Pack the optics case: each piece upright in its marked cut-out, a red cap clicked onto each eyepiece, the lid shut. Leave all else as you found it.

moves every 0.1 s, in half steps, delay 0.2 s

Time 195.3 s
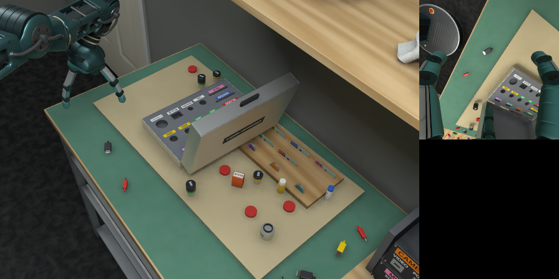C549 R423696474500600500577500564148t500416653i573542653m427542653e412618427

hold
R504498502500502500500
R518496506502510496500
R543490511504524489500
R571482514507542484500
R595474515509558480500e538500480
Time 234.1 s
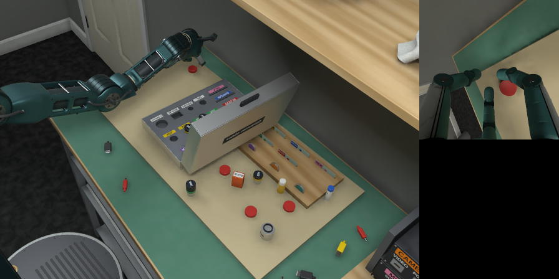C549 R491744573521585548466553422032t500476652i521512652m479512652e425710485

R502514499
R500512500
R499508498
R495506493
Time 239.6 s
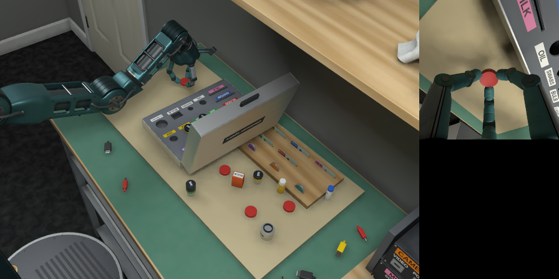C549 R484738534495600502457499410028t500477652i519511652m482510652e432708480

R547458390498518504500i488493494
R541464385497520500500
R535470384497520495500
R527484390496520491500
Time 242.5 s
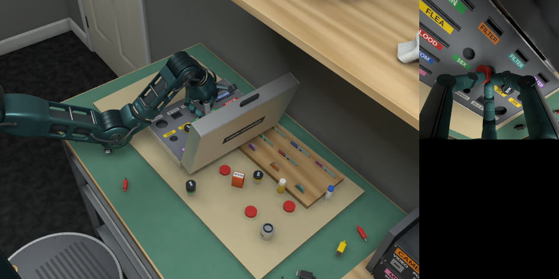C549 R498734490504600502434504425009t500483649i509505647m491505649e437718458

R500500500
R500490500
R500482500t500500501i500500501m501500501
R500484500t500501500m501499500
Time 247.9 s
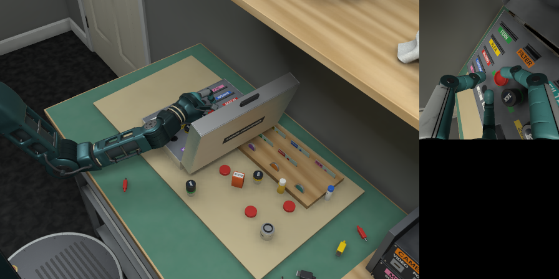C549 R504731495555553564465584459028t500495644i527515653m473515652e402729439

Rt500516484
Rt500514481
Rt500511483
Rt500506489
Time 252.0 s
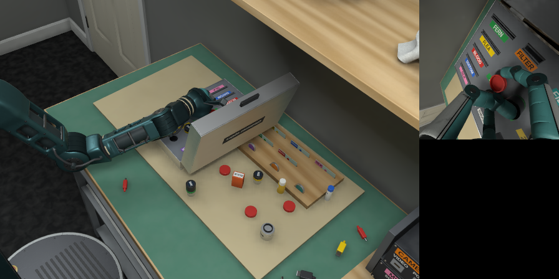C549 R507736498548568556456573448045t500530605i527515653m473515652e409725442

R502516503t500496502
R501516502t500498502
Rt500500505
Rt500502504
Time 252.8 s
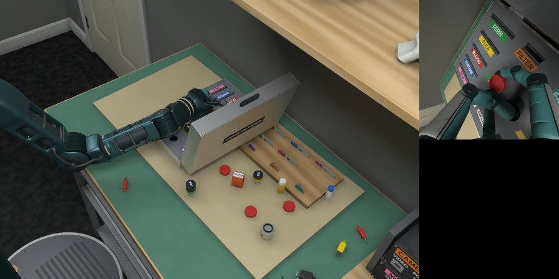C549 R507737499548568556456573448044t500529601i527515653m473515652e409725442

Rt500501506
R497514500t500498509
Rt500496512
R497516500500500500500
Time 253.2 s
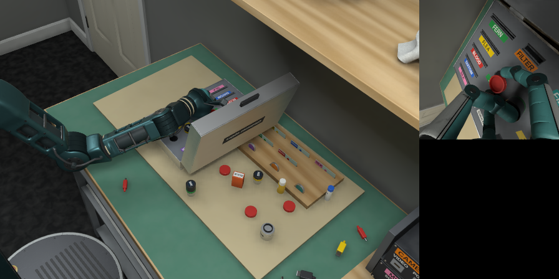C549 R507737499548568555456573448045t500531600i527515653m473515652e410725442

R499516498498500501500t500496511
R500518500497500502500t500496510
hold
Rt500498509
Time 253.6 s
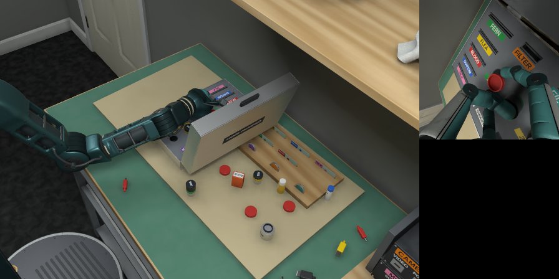C549 R507738498547570554454571447043t500528603i527515653m473515652e410725442

Rt500500507
Rt500502504
Rt500503502
Rt500503503i496498501m503498501
R498514501i497498501
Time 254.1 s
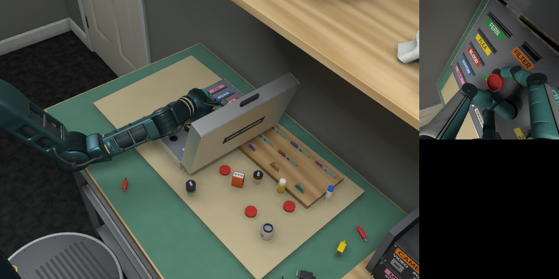C549 R507738498547571553454571446043t500528602i527515653m473515652e410725443

Rt500501506i497498501m503498501
Rt500500508i495497500m504497500
R497516500t500499509i495497499m505497499
Rt500498510i493496498m506497499
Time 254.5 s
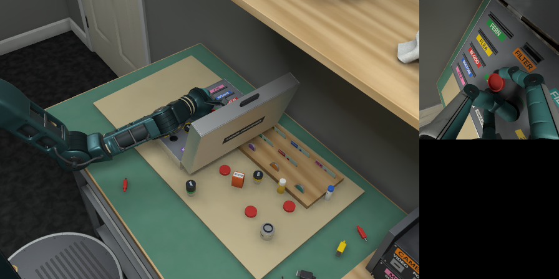C549 R507738499546571553454571446040t500530601i524514654m476514654e410725443

Rt500497511m507496498
Rt500496510i493496497m507496497
hold
Rt500497510
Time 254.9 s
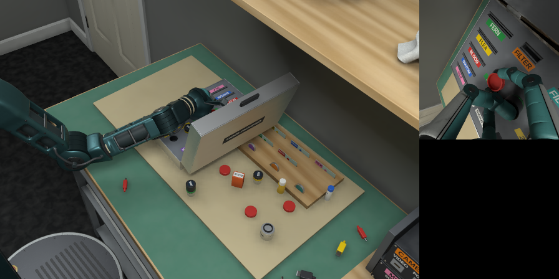C549 R507738498546571553454571446037t500529602i522513654m477513654e410725443

R501514502502500499500t500499508
hold
hold
R501506502
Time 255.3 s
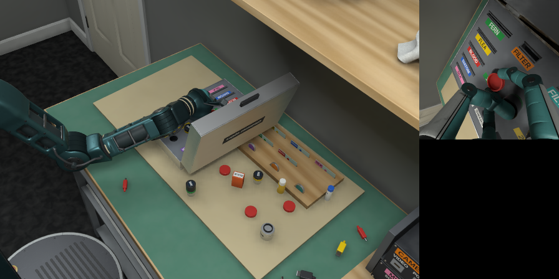C549 R507738498546571553454570446036t500527602i522513654m477513653e410725443

R500498500
R500490500
R501484502t500502499
R501476502t500504497
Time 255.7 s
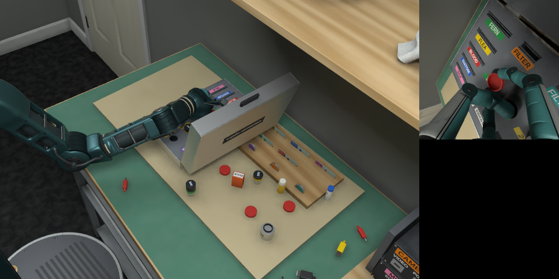C549 R507737498546571553454570446036t500527606i522513654m477513653e410725442

R500472500t500503497
R499480498t500501501
hold
Rt500499500
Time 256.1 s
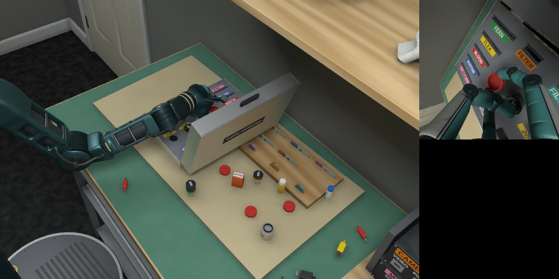C549 R507733498547570554454571446038t500531605i522513654m477513653e411725443

hold
R498500501497500500500
R491498511489494495500
R483494527477488489500
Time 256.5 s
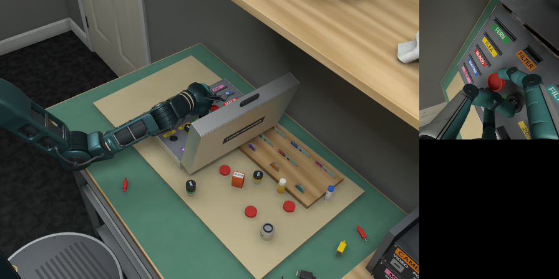C549 R507732498547571553454571446037t500530605i522513654m477513653e411725443

R472494544467480484500
R465496554457474481500
R459498563449466480500
R460498568446462479500
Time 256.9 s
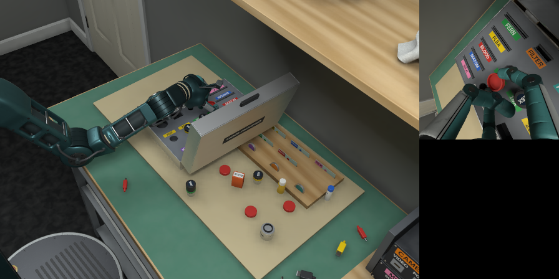C549 R502732505548576543469561427037t500529605i522513654m477513653e411724447

R460502568446460482500
R460506565445460485500
R462506561445458485500
R464508560446458487500
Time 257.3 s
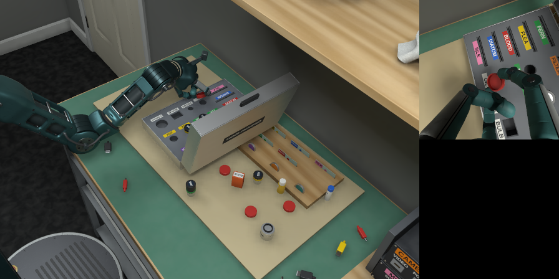C549 R494732518549583525499530405037t500530605i522513654m477513653e414719458

R465512554445458488500
R463516548446458489500
R463518541445458492500
R461518535445458492500
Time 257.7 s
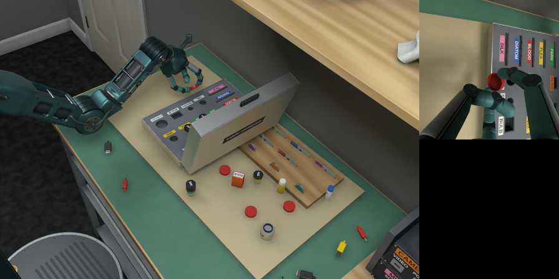C549 R486735529552585507530490405037t500529605i522513654m477513653e415712470

R458518527444458491500
R453520521444460491500
R452522515443460492500
R454522511443462492500
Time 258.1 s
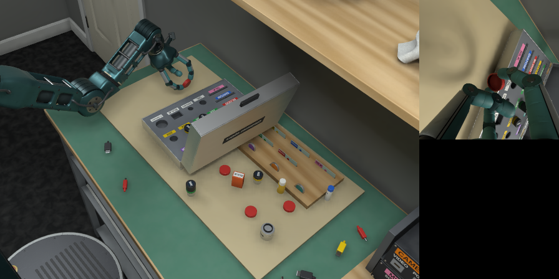C549 R478739535558581490553453429037t500529605i522513654m477513653e413706481

R456522507445466492500
R463522504453472492500
R477526502467480494500
R487528499480488497500
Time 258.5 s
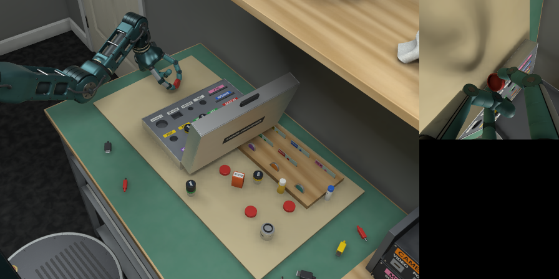C549 R469743536567570477562430466037t500530605i522513654m477513653e407703489

R494518499492494499500
hold
hold
hold
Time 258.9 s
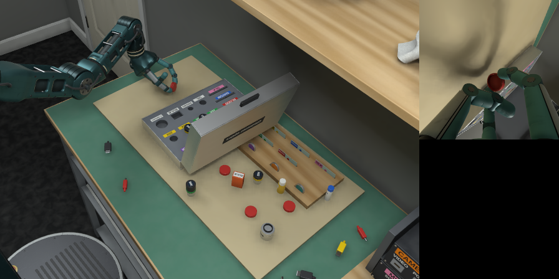C549 R468747536570567474563426477037t500529605i522513654m477513653e405703490

R501508502500502500500
R501514502
R501514502
R500510500
R500508500
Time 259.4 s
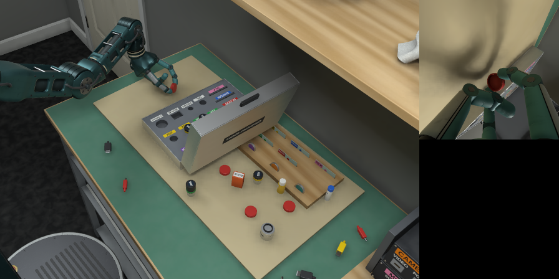C549 R468748536569567474563426476037t500530605i522513654m477513653e405703491

R500506500
R500504500
hold
hold
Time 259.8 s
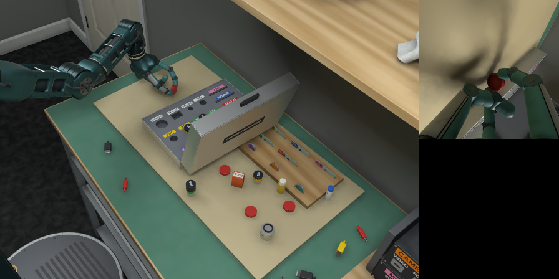C549 R468750536569567474563426476037t500529605i522513654m477513653e405703491

Rt500500501i502501499m499501499
hold
hold
hold
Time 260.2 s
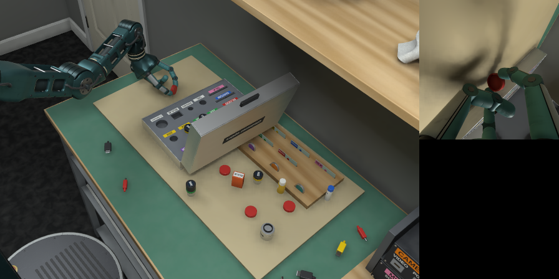C549 R468750536569567474563426476040t500530606i524514653m476514653e405703490

Ri501500500
Rt500500499
Rt500499500
Rt500500501
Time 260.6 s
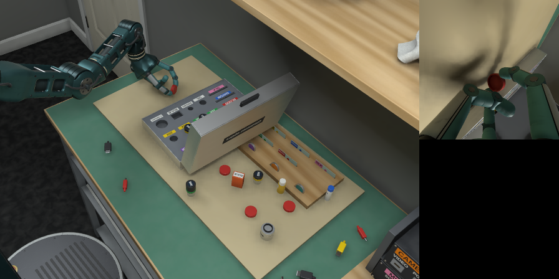C549 R468750536569567474563426476040t500530606i525514653m476514653e405703490

Rt500500501
hold
hold
Rt500500499
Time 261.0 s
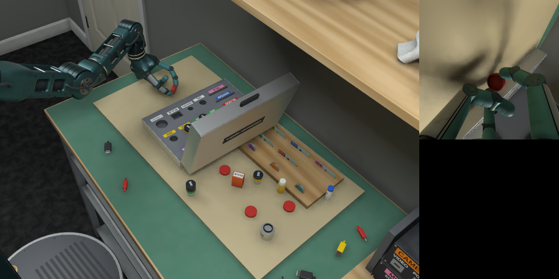C549 R468750536569567474563426476040t500529607i525514653m476514653e405703490

Ri504502500m496502500
hold
Rt500500501m496502500
Rt500500501
hold
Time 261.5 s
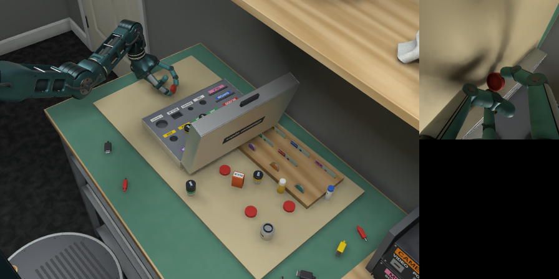C549 R468750536569567474563426476045t500529606i528516653m473515653e405703490

hold
Rt500500499
hold
hold
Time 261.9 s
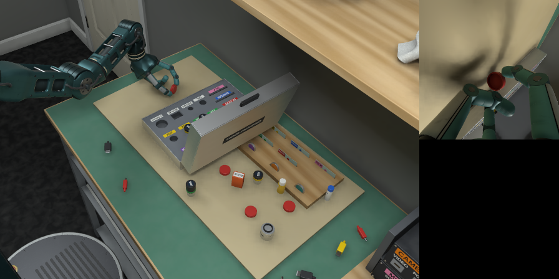C549 R468750536569567474563426476047t500529607i529517653m472516653e405703490

Rt500500501
Rt500500501
hold
hold
R496494501t500500499
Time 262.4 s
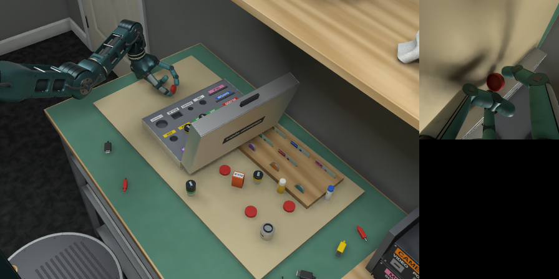C549 R468750536569567474563426476047t500529607i529517653m472516653e405703490

R491486501
R486478505
R485474506
R483472507t500500501
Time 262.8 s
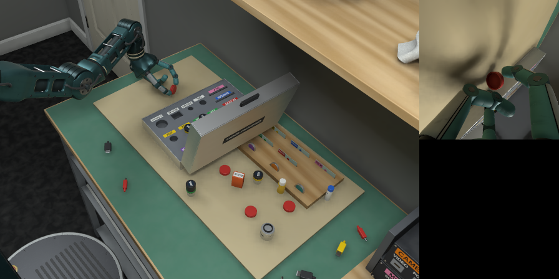C549 R467748536569567474563426476047t500529606i529517653m472516653e404703491

R482472506
R488480504
Rt500500499
hold
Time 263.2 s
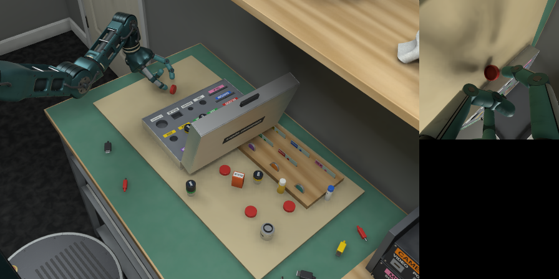C549 R463743538569567474563426476047t500529607i529517653m472516653e403703492

hold
R507498503506512501500t500464543i494497500m505497500
R512494504512524504500t500456547i489494500m510494500
R520490503518536504500i489493500m511494500
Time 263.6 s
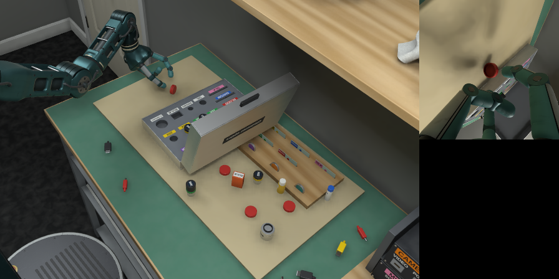C549 R463742538569568473562426474042t500524619i528516653m473516653e403702492

R521488502522544507500i488493500m511494500
R523484501526552506500t500498501i497498498m502499498
R523482498531558505500t500505498i494496496m506497497
R524482495531560505500t500500499i497499500m503498500
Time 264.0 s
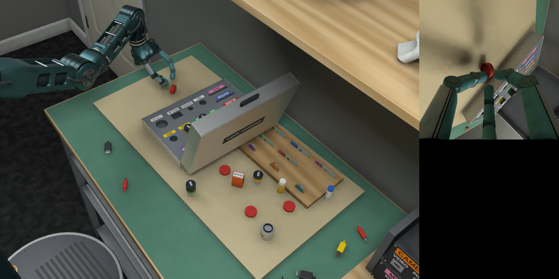C549 R467740538556575464553434446016t500486652i515509653m484509652e409696494

R523482494532560507500t500497501
R521482492532558507500
R523484491530558508500
R523484491531558510500
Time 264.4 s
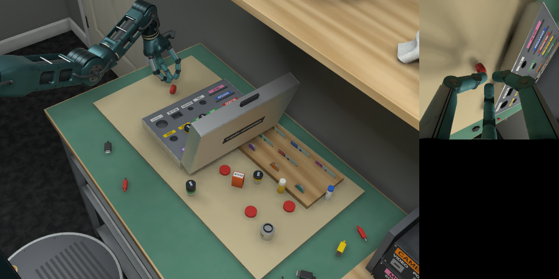C549 R471737537537585462525452416012t500486652i513507653m487508652e415692492

R525486490531558512500
R525488487530558515500
R525488487530558518500
R522490487529556521500
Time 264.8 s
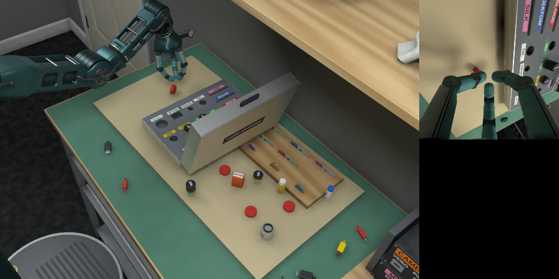C549 R475734535515595471490472404012t500486653i512507653m487507652e422690488

R522494487531554522500
R519498489529548524500
R516506491525540521500
R511516495517528517500
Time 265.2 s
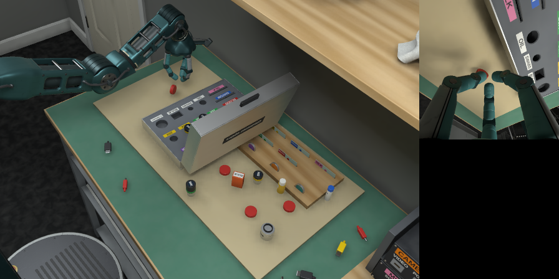C549 R479733533491599491457488410012t500486653i512507653m487507652e428690482

R505522497510516510500
R502516499505508504500
hold
hold
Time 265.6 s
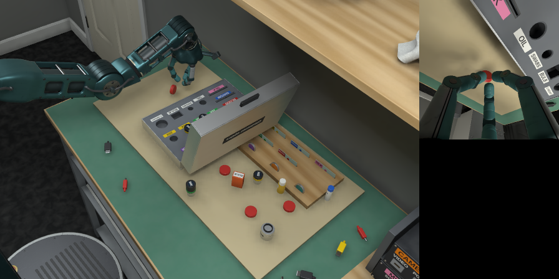C549 R480736533482598501446491416012t500486653i512507653m487507652e430692478

hold
R500506500500494500500
R500510503499488498500
R499512506497484500500
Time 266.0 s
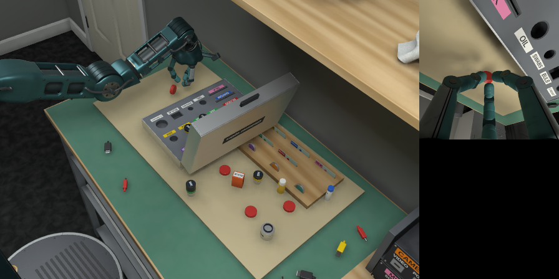C549 R480736533483598502447492416012t500486653i512507653m487507652e430692478

R499512506500486500500
R500514503500490500500
R500516500
R500514500
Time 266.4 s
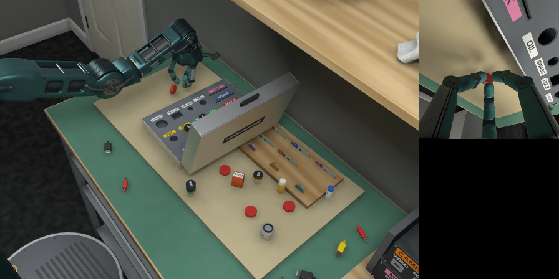C549 R480739534483598499455491411012t500486653i512507653m487507652e430690479

R500516500
R500516500
R500516500
R500516500
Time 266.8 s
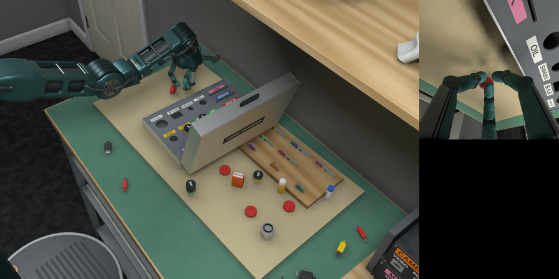C549 R480742534483599499455491411012t500486653i512507653m487507652e430691479

R500516500
R498514501
R497512500
R500508500
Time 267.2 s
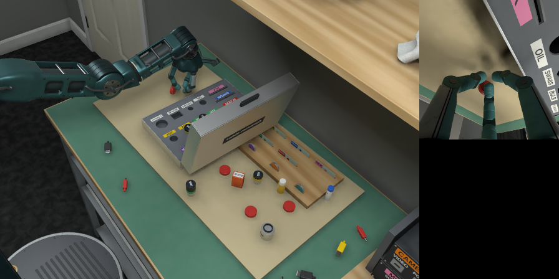C549 R480746534483598499455491411012t500486653i512507653m487507652e430691478

R500504500
hold
R500500500
hold
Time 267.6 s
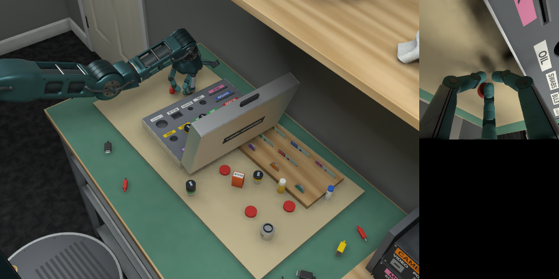C549 R480747534483599499455491411012t500486653i512507653m487507652e430691478

hold
R494496502
R488492504
R483492504
R483492504
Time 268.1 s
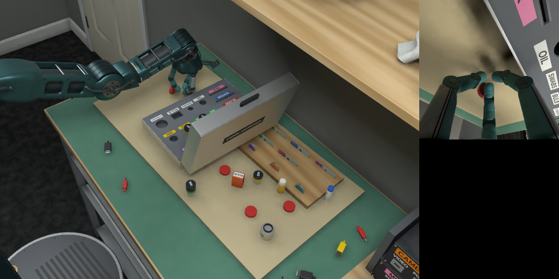C549 R480746534483599499455491411012t500486653i512507653m487507652e429692478

R483494504
R486492505
R485494503
R486494505
